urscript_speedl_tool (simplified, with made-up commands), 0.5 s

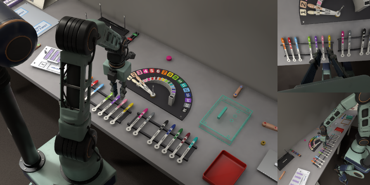R -80 1132 967, 0 100 1, 89 1 -46, 23. Base. Camera 1238, 0 76 65, 100 0 0

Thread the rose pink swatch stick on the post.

speedl(in_tool([-0.059, -0.019, 0.081, 0.00, 0.01, 0.39]), a=5)
rq_move(212)
set_base([0.000, 0.000, 0.000])
